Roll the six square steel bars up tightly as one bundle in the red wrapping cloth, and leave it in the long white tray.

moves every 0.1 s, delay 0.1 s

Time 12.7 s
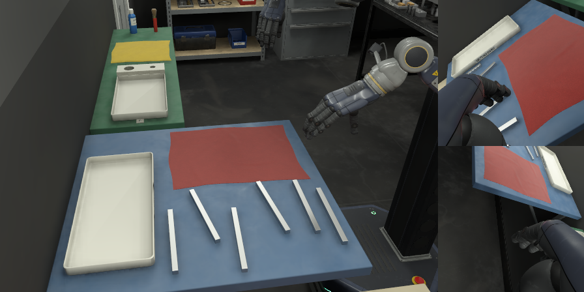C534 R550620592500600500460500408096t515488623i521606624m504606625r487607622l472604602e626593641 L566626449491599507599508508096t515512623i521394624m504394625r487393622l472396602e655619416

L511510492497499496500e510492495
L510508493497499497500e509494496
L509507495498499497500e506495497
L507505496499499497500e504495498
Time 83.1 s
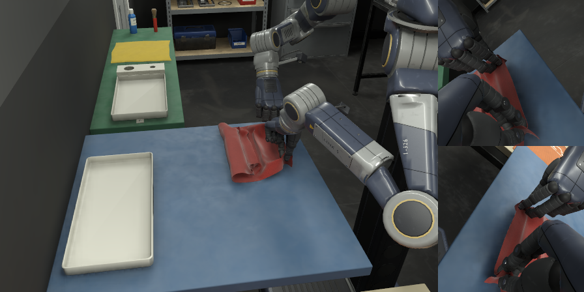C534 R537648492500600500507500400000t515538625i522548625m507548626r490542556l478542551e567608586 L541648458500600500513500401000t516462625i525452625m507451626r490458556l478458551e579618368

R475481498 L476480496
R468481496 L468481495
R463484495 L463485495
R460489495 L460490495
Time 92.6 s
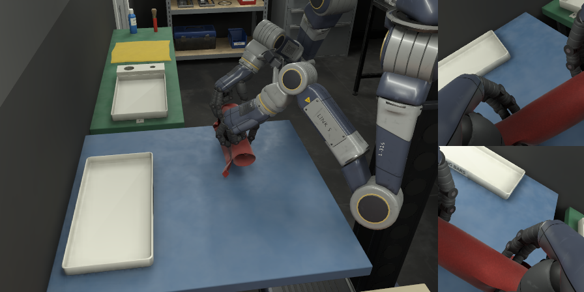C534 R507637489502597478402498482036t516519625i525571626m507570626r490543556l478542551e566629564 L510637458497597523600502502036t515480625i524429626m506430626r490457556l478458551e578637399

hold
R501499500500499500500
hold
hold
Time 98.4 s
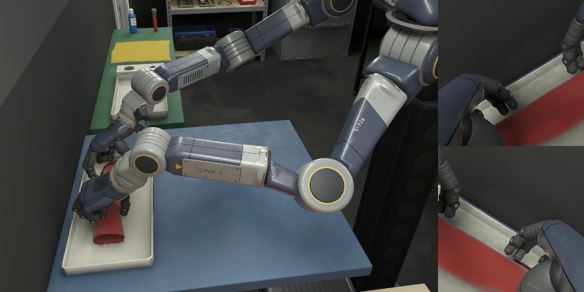C534 R433649439503597478402498479054t515512624i524581625m506582625r490541566l479540558e511601515 L437649408497597522600503504054t515488624i524419625m506419625r490459564l479461559e542610381

R501490502 L501489502r500501501
R501482502 L501482501
R503474502 L503474500
R506469504501499500500 L507469499
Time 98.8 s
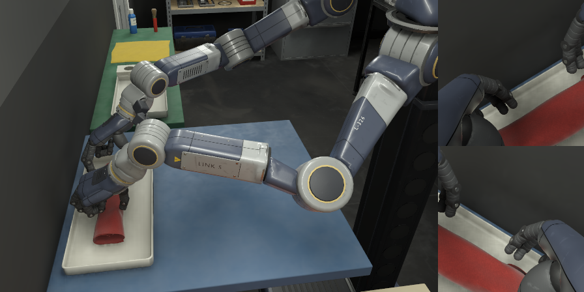C534 R433644440503597478402498479055t515512624i524582625m506582625r490541566l478540559e511600516 L437644408497597522600503504055t515488624i524418625m506418625r490460566l479461560e541609381

R516470511503498501500 L518470496497502500500
R527475519504497501500 L531475491495504499500
R537481525506495501500e503508531 L543480488494505499500e524503481
R544483530507494501500e505508534 L551483486493505499500e531506480
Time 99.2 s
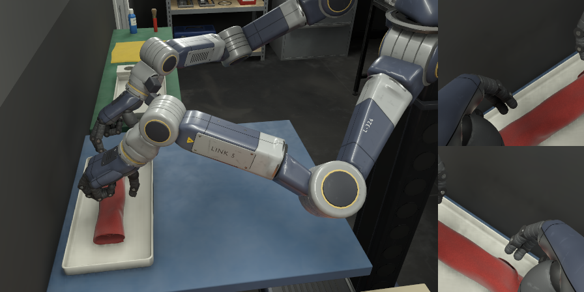C534 R442632445502598482403497476056t515511624i524582625m506582625r490541566l478540559e510600523 L447632404497598518600503501055t515488624i524418625m506418625r490460566l479461560e544608376

R547485532507494501500e507509533 L554485485493506499500e533508483
R546485532508494501500 L554486485493506499500e533507486
R542487529508494501500 L549487487493506499500
R537489525506495500500 L542489488494505498500
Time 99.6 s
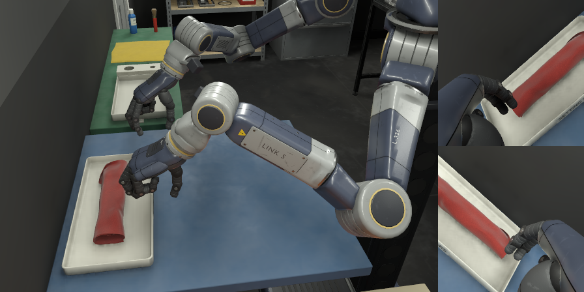C534 R461625458500600493406497467056t515511624i524582625m506582625r490541566l478540559e513604538 L469625396498600507600503492055t515488624i524418625m506418625r490460566l479461560e559612368

R529492520505496500500 L533491491495504498500
R521494515504497500500 L524493494497503499500
R512497508 L514497497498502499500
R504499503501499499500 L505499499
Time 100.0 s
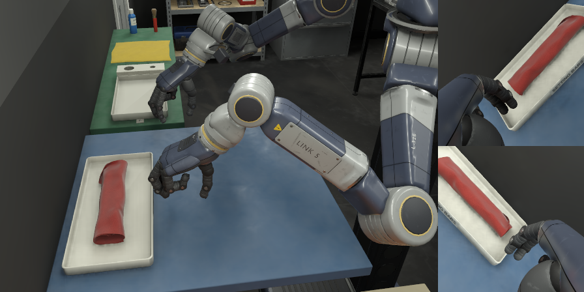C534 R472622466499600499407499463056t515511624i524582625m506582625r490541566l478540559e516606544 L482622392499600501599501487055t515488624i524418625m506418625r490460566l479461560e569613365

hold
hold
hold
R502499501
hold
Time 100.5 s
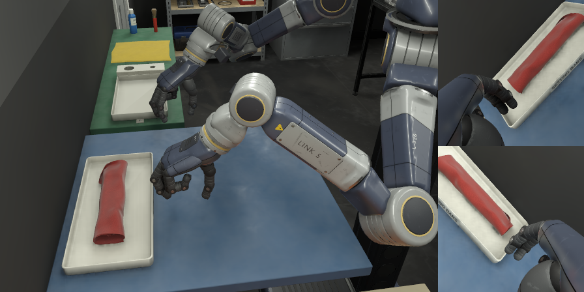C534 R473622466500600500408500462056t515511624i524582625m506582625r490541566l478540559e516606545 L482622392500600500599500487055t515488624i524418625m506418625r490460566l479461560e569613365

L502498502
hold
hold
hold
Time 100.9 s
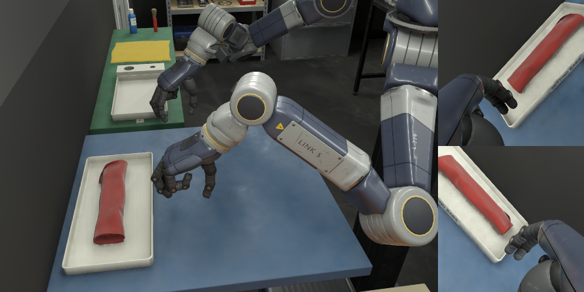C534 R473622466500600500408500462056t515511624i524582625m506582625r490541566l478540559e516606545 L483622392500600500599500487055t515488624i524418625m506418625r490460566l479461560e569613365

hold
hold
hold
hold
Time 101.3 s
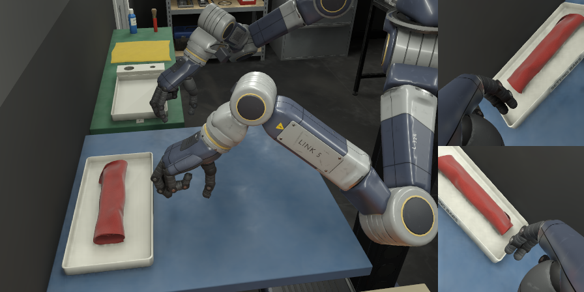C534 R473622466500600500408500462056t515511624i524582625m506582625r490541566l478540559e516606545 L483622392500600500599500487055t515488624i524418625m506418625r490460566l479461560e569613365

hold
hold
hold
hold
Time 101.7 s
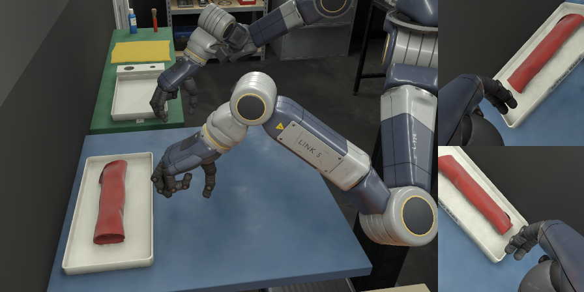C534 R473622466500600500408500462056t515511624i524582625m506582625r490541566l478540559e516606545 L483622392500600500599500487055t515488624i524418625m506418625r490460566l479461560e569613365

done
